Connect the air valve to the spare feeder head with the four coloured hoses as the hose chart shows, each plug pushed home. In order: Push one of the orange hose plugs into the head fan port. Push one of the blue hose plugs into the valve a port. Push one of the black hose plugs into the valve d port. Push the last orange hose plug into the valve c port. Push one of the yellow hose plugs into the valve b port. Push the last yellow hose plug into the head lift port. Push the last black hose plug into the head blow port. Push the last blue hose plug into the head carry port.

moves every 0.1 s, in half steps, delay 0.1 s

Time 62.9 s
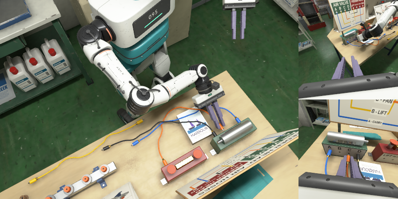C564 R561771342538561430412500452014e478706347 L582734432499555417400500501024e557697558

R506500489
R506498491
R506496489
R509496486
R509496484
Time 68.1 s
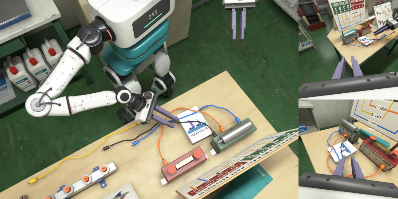C564 R505763346576562482478499402025e380697349 L582734431499555416400500502024e557697558

R457500500500480498500
R461502500500484500500
R461500500500484502500
R461502500500482502500
R461500500500482500500
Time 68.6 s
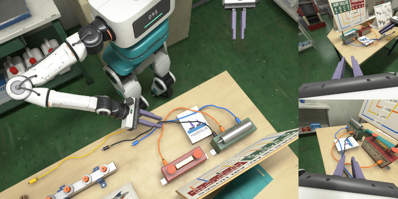C564 R492762346578562496495500400025e370693360 L582734432499555416400500501024e557697558

R461500500500484500500e485484525
R463500503500482500500
R458502504500480500500
R440500502500474500500
R420500502500466500500
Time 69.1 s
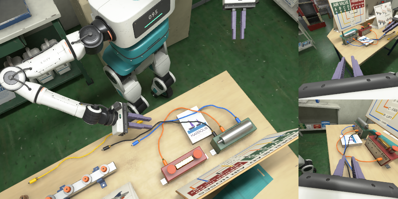C564 R480763346578562510513500401025e364691368 L583734431499555417400500501024e557697558

R412500503500462500500
R415502505500462500500
R429514508502468500500
R447526508502474502500
R474530507500480502500
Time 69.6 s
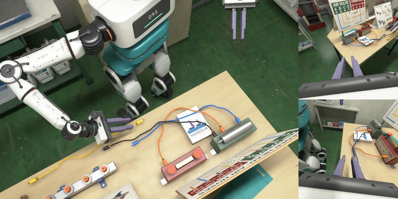C564 R459764347571561534543500410025e362692371 L582734432499555416400500501024e557697558

R496526507500488502500
R503516505
hold
hold
hold
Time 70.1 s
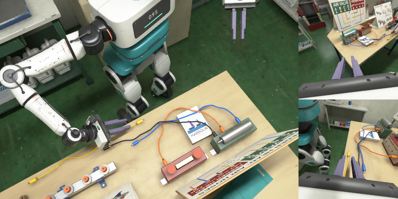C564 R457769348568562539550500413025e364692369 L582734432499555417400500501024e557697558

R511508504
R524516511
R535526517500502500500
R540532522498504502500
R537532520
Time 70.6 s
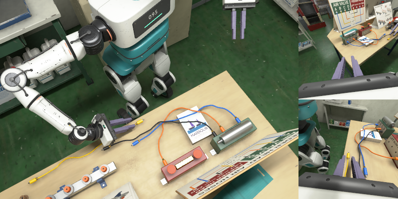C564 R464774352568563538549500413025e366693364 L582734431499555417400500501024e557697558

R531530517
R522524511
R513518507
R504510503
hold
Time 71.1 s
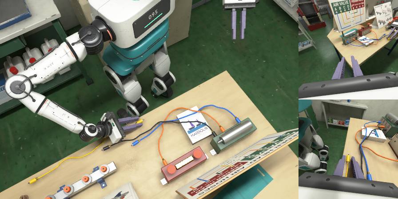C564 R470780354568563537548500412025e370695360 L582734432499555417400500501024e557697558

hold
R500502500500500500476
hold
hold
hold
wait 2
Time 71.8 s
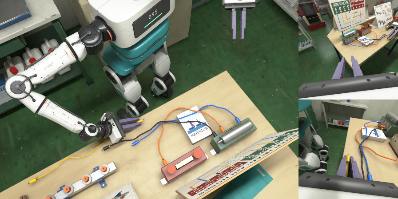C564 R469780354568563537548500412014e370695360 L582734432499555417400500501024e557697558

R502490498
R504472499500502500500
R516450503
R532432504500504500500
R556436507500504500500
